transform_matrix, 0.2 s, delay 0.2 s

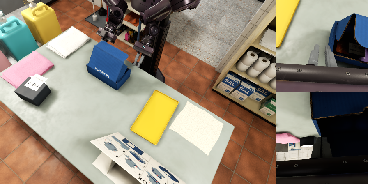R 456 -104 981, 77 -1 -63, 3 100 3, 2. L 415 139 983, 73 7 -68, 16 -98 8, 14. Base. Camera 998 454 1749, -48 -23 -85, -55 83 9
right matrix: -0.631 0.029 0.775 0.456 0.040 0.999 -0.005 -0.104 -0.774 0.027 -0.632 0.981; gripper: 0.002
left matrix: 0.661 0.159 0.733 0.415 0.163 -0.984 0.066 0.139 0.732 0.076 -0.677 0.983; gripper: 0.014
base: 0.000 0.000 0.000

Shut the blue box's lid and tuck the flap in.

right matrix: -0.630 0.029 0.776 0.456 0.041 0.999 -0.004 -0.102 -0.776 0.029 -0.630 0.981; gripper: 0.000
left matrix: 0.680 0.596 0.428 0.436 0.626 -0.775 0.086 0.139 0.383 0.210 -0.900 1.047; gripper: 0.017
